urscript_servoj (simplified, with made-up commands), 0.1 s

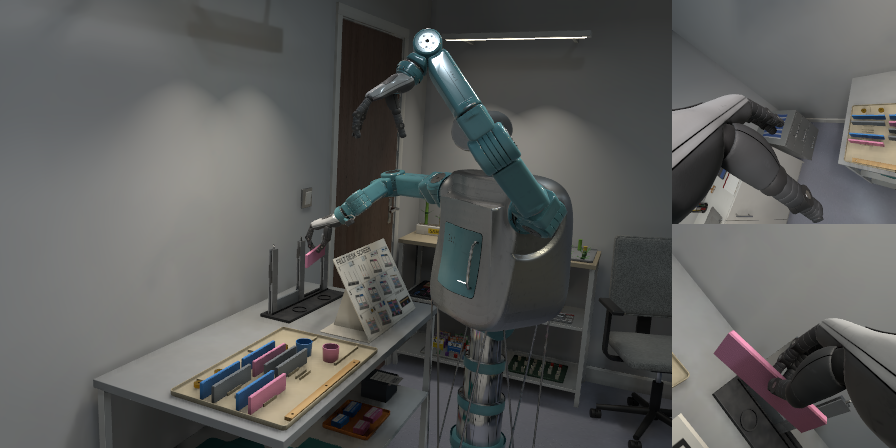R joints 57 87 -66 132 32 -79 87, 411 -442 281, 13 -16 -98, 81 -55 20, 4, tips 17 39 123, 21 59 124, 4 57 123. L joints 127 23 -59 66 74 -115 39, 478 184 705, 0 0 -100, -100 0 0, 96, tips 15 12 123, 21 -106 124, 4 -106 125. Torso joints 428. Base. Camera 1064 1463 750, -35 -92 -18, -94 35 4
right: servoj([0.9876, 1.5268, -1.1470, 2.3067, 0.5533, -1.3826, 1.5172])
right: rq_move(245)
right: set_thumb([0.017, 0.039, 0.123])
right: set_index([0.021, 0.059, 0.124])
right: set_middle([0.004, 0.057, 0.123])
left: servoj([2.2124, 0.4025, -1.0373, 1.1487, 1.2976, -2.0137, 0.6720])
left: rq_move(0)
left: set_thumb([0.015, 0.012, 0.123])
left: set_index([0.021, -0.106, 0.124])
left: set_middle([0.004, -0.106, 0.125])
set_torso([0.428])
set_base([0.000, 0.000, 0.0000])

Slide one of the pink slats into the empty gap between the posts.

right: servoj([0.9831, 1.6829, -1.1297, 2.2637, 0.6357, -1.2549, 1.4543])
right: rq_move(255)
right: set_thumb([0.017, 0.054, 0.117])
right: set_index([0.021, 0.051, 0.121])
right: set_middle([0.004, 0.051, 0.120])
